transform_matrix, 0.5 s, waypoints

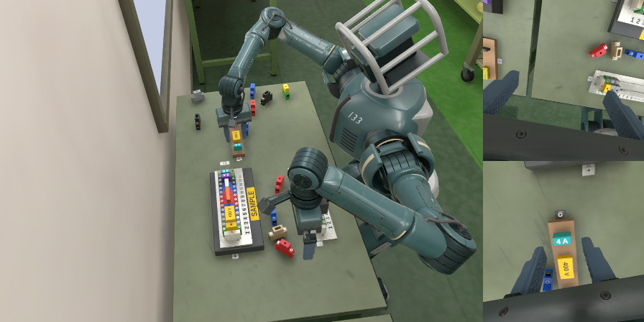R 458 -125 90, 0 0 -100, 99 13 0, 47. L 337 401 279, 0 -1 -100, -1 -100 1, 110. Base. Camera 465 873 1028, -1 -68 -73, -99 9 -7
right matrix: -0.132 0.991 -0.001 0.458 0.991 0.132 0.002 -0.125 0.002 0.000 -1.000 0.090; gripper: 0.047
left matrix: 1.000 -0.008 -0.002 0.337 -0.008 -1.000 -0.010 0.401 -0.002 0.010 -1.000 0.279; gripper: 0.110
base: 0.000 0.000 0.000

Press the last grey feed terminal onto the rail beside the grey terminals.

right matrix: -0.225 0.974 0.003 0.527 0.974 0.225 -0.006 -0.302 -0.006 0.002 -1.000 0.090
left matrix: 1.000 -0.008 -0.002 0.338 -0.008 -1.000 -0.009 0.401 -0.002 0.009 -1.000 0.279
